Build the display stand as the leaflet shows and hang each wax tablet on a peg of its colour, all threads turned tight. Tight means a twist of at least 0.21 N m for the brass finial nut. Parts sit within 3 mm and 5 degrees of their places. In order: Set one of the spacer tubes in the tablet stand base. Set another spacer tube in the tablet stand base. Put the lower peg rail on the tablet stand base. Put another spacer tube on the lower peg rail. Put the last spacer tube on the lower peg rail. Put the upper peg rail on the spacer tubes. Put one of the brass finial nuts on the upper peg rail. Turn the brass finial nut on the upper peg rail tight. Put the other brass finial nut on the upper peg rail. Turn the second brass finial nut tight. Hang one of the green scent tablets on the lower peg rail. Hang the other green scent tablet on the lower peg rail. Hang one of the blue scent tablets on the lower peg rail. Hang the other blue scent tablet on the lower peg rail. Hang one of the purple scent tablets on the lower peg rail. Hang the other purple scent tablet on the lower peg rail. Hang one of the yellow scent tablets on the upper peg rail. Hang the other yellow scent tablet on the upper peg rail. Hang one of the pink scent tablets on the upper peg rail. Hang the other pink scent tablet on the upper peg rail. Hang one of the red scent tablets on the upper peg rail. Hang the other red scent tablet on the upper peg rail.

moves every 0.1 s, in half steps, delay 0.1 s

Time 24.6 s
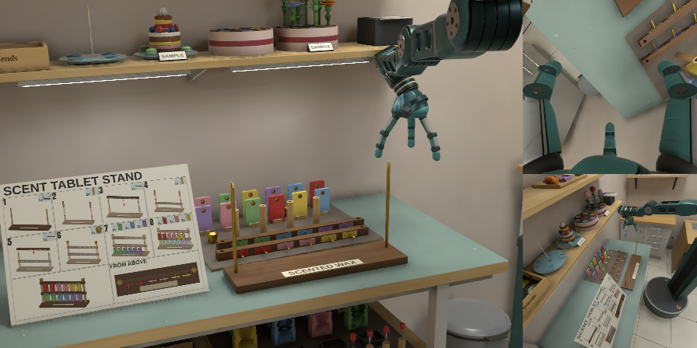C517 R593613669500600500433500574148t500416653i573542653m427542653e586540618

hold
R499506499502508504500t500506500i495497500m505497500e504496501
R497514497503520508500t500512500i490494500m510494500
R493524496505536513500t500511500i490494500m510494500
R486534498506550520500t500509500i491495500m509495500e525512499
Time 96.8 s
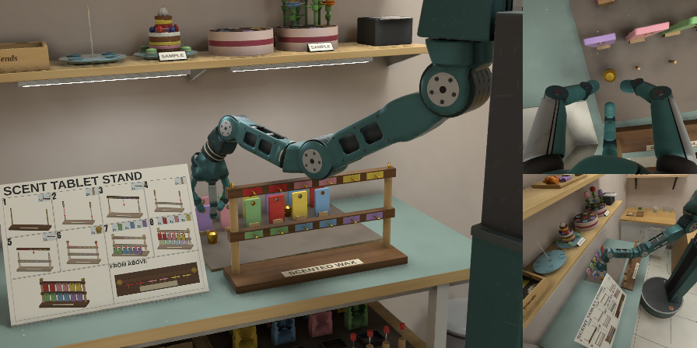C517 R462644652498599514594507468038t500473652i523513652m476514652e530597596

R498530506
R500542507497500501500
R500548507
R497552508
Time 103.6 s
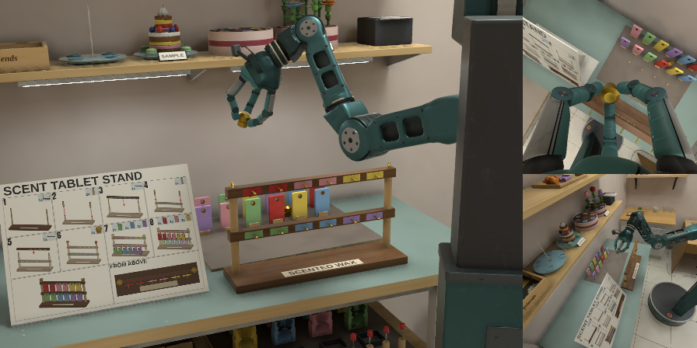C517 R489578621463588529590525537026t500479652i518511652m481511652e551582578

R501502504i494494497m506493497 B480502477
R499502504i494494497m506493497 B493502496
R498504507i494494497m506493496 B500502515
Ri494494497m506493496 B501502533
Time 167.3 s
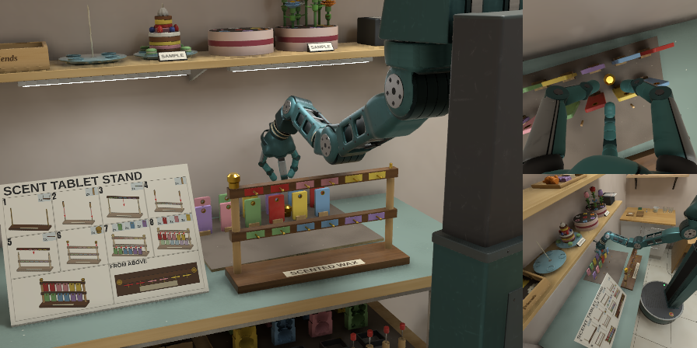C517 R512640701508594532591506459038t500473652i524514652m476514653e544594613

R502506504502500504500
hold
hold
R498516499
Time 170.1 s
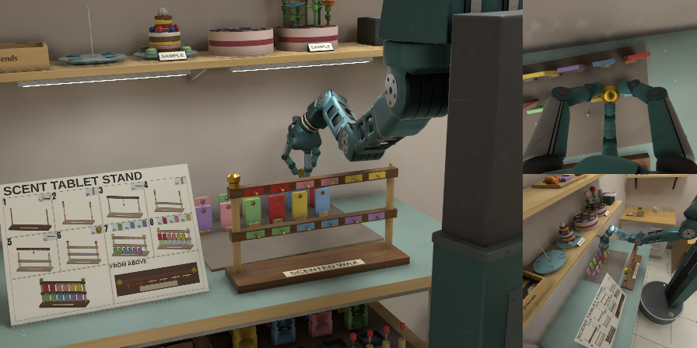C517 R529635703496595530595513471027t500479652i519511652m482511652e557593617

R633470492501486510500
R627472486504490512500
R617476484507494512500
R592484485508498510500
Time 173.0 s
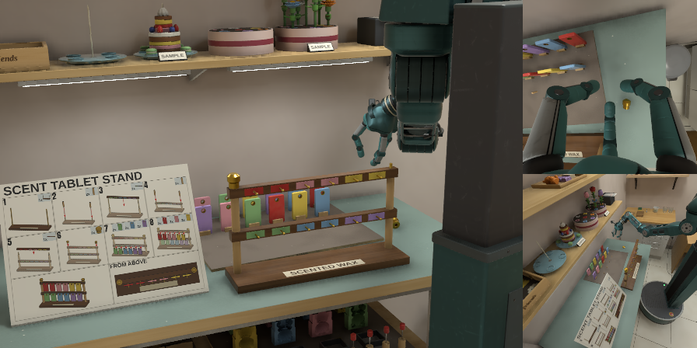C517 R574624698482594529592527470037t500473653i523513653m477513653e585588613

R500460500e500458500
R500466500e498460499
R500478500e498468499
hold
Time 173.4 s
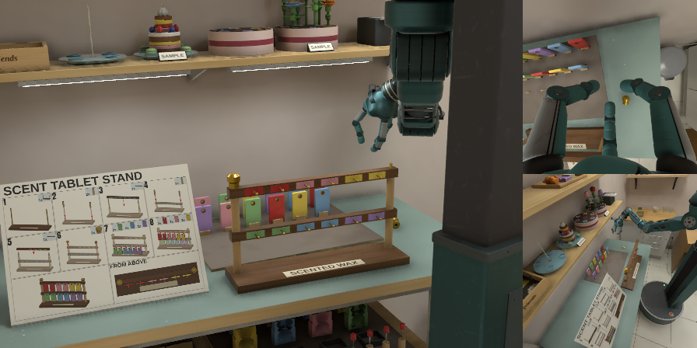C517 R574613698482594529592527470037t500473653i523513653m477513653e585578613

hold
hold
hold
hold
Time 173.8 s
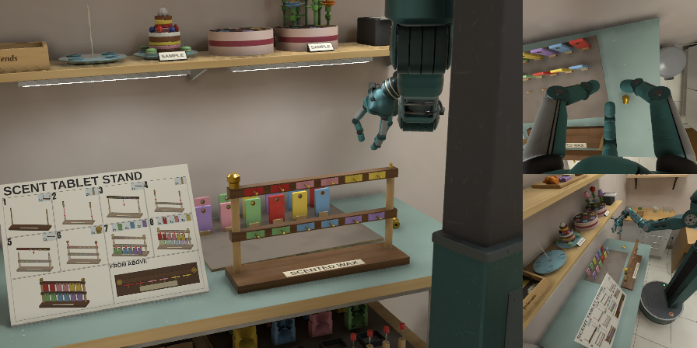C517 R574612698482594529592527470037t500473653i523513653m477513653e585576613

R506516492493512503500
R514540483485528504500
R522570471476548508500
R530590462468564512500
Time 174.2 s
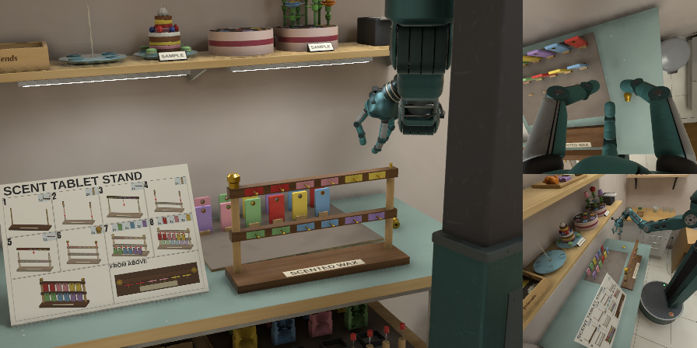C517 R575615697482595527589527463037t500473653i523513653m477513653e585579611

R534604456462572513500
R537606455463576512500
R534608456463576512500
R529602460467570509500
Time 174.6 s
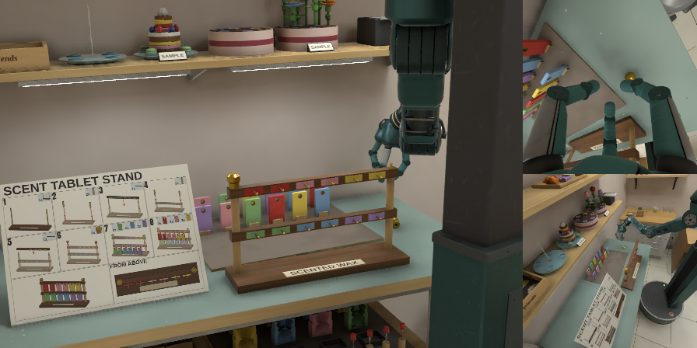C517 R583638687483598508552516416037t500473653i523513653m477513653e585589604

R520584470477552506500
R510558485486534503500
R503530495494516501500
hold
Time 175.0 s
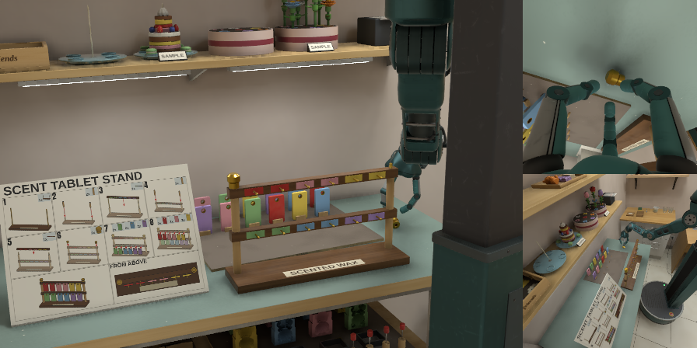C517 R587655680478598498516502401037t500473653i523513653m477513653e585592601

R498500499500500500500
hold
R500500500503500499500
R501504498513494502500
R502510494522490503500
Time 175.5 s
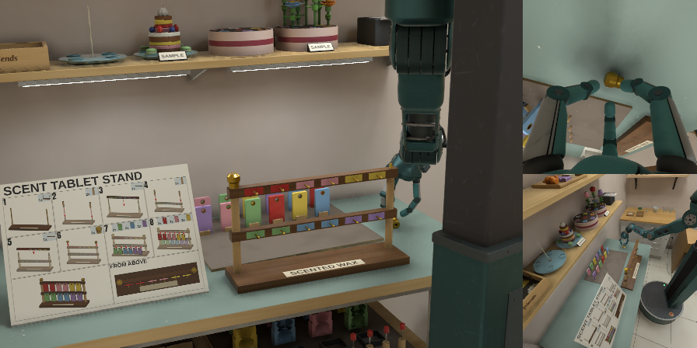C517 R587658680478597498511501401037t500473653i523513653m477513653e584592600

R502518494524490504500
R502524497519492503500
R501532498511494502500
R500534500504498501500t500503500i497498500m503498500
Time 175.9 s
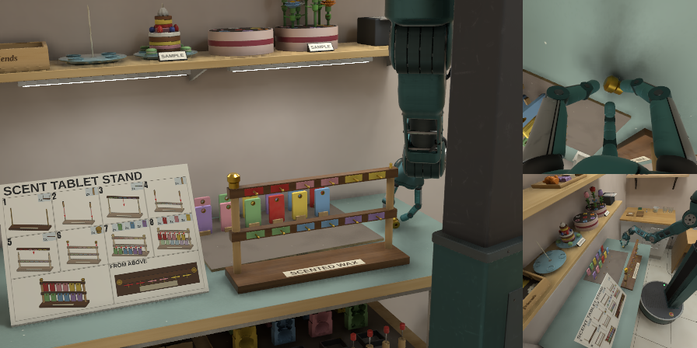C517 R587661679475596512518517403037t500473653i523513653m477513653e585598594

R502520501t500509500i492495500m508495500
R500506500t500505499i496498499m503498499
Rt500505498i493496497m506496497
R498498499t500505497i493496496m507496496
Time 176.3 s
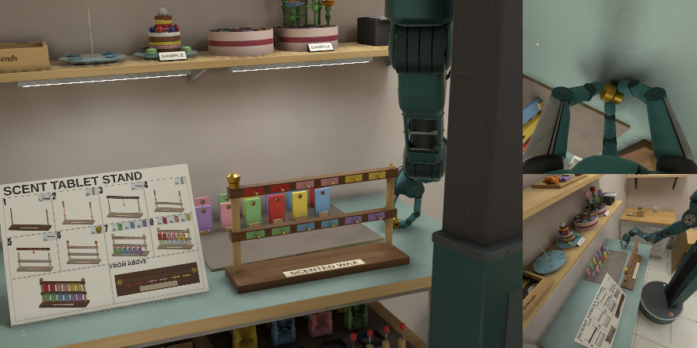C517 R588666680475596514519519404027t500479653i519511653m481511653e585598594

R500490500i493496497
R500478500
R500470500
R500464500i493496497
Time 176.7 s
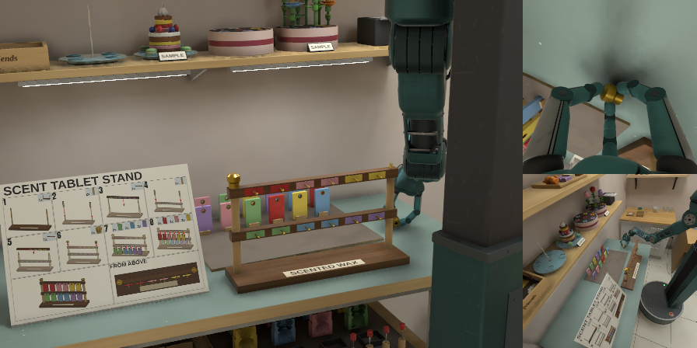C517 R587664679475596513519518404024t500480651i518510652m483510651e585599593

R500462500t500505499m507496498
R500468500
R500480500
Rt500505498m507496497
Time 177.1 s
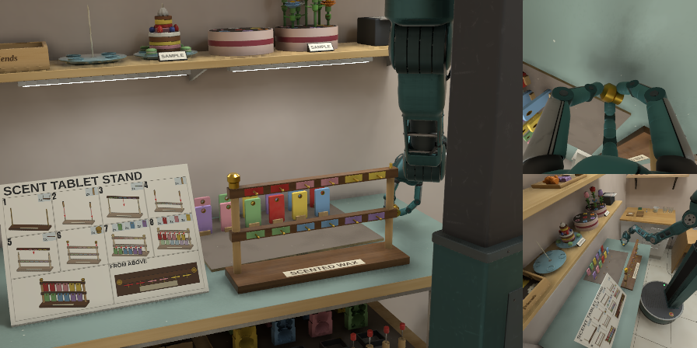C517 R587657679475596514519519404024t500480652i518510652m483510652e585600592

hold
hold
R499476490508492506500
R498450477520482513500
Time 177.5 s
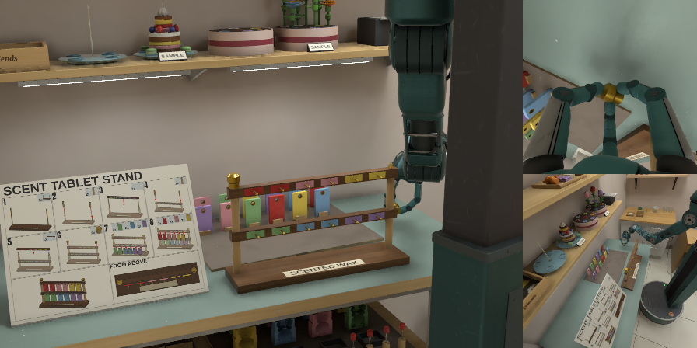C517 R587655679474596514520519404024t500480652i518510652m483510652e585599592

R496424456532472521500
R495406436542466528500
R493396423551464532500
R491394417553466533500
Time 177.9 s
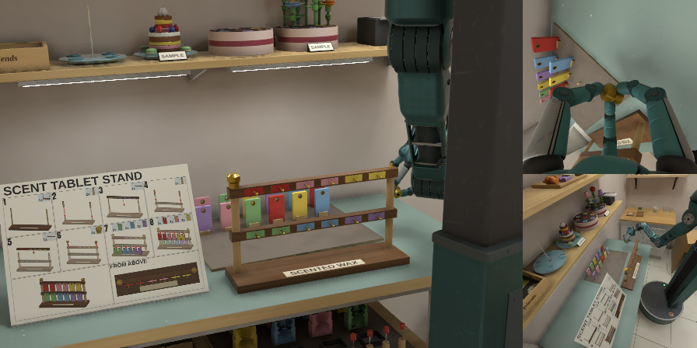C517 R586637669454584530533548419024t500480652i518510652m483510652e587606581

R489396416552468534500
R488398417552470537500
R486404413553476540500
R480412407553480543500
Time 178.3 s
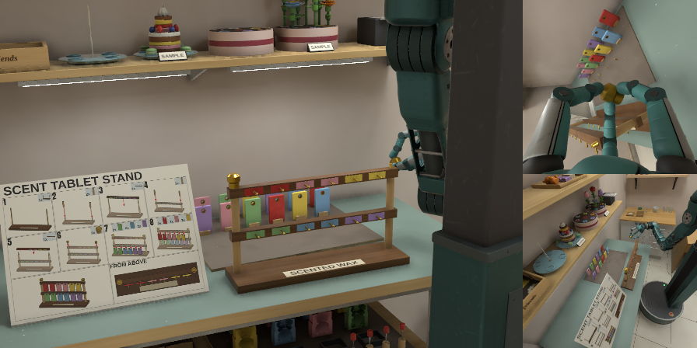C517 R583614651428553545531583453024t500480652i518510652m483510652e589611568

R475436408552482542500
R472464419549484538500
R476498443539488531500
R483520467528494523500
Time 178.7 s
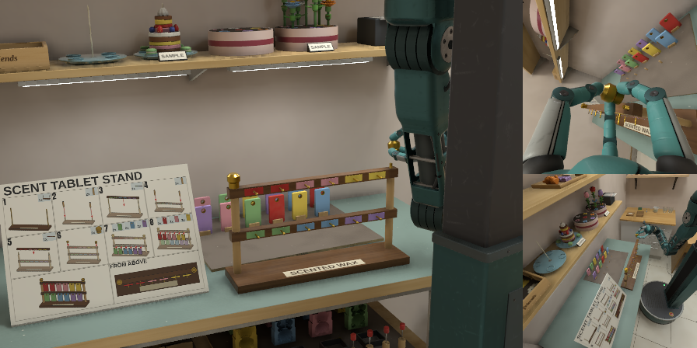C517 R577601633413513549509599490024t500480652i518510652m483510652e583615557

R492518487516498513500
hold
R500500500500498500500
hold
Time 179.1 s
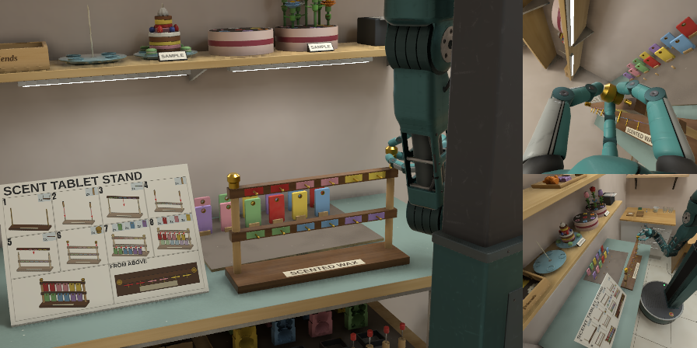C517 R576604630412501548501600500024t500480652i518510652m483510652e581616555

hold
R498506499
R498512499
R498514499
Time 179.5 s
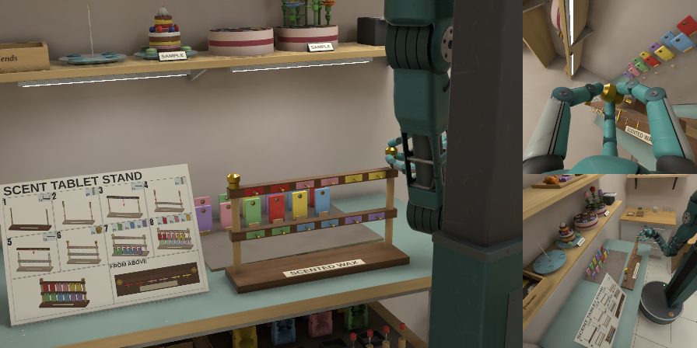C517 R575605630412501547501600500024t500480652i518510652m483510652e581616555

R500514500
R500514500
R500512500
R500508500
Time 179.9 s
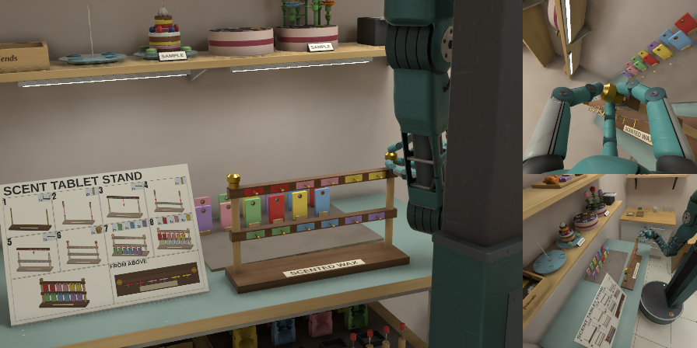C517 R575608630412501548501600500024t500480652i518510652m483510652e581616555

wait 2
Rt500502499i496498499m503499499
Rt500501500i499500500m499500500
Rt500499500i501500500
Rt500498500i501501500m498501500
Rt500498500i502501500m498501500
Rt500498500
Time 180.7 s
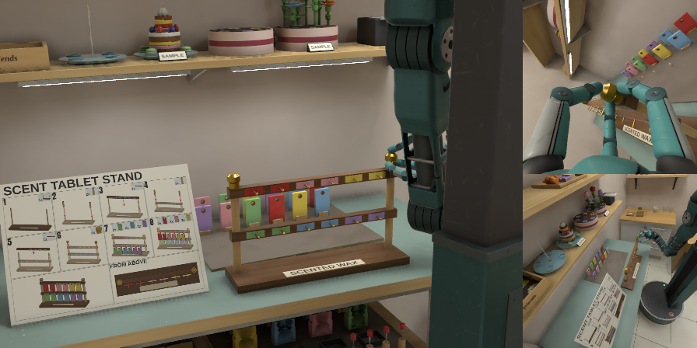C517 R576608630412501548501600500028t500478652i519511652m481511652e581616555

Ri502501500
hold
R512500493m499501500
R534498482
R548498475t500499500
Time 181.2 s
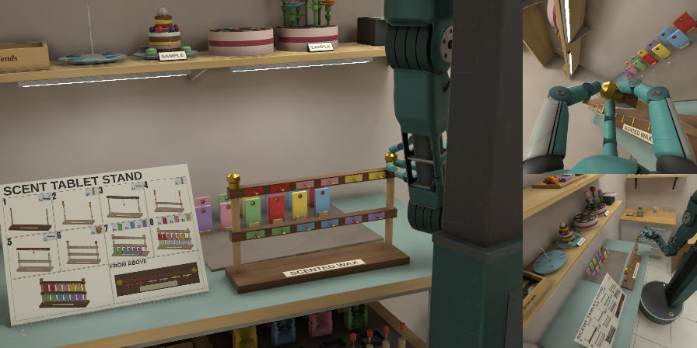C517 R577609629412501547501600500031t500476652i521512652m480512652e581616555

R549498473
R537500481
R516500491m499500500
hold
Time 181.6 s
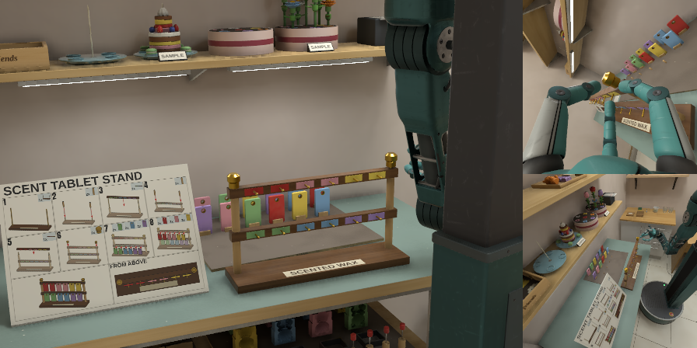C517 R587608624412501548501600500033t500475652i521512652m479512652e586615556

hold
R500500500
B497500498
B488500493
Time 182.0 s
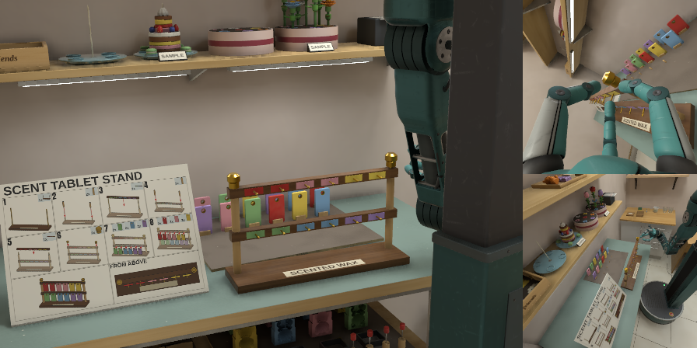C517 R586608624412501548501600500033t500475652i521512652m479512652e586615556

B474500484
B461501476
B451501469
B444502466
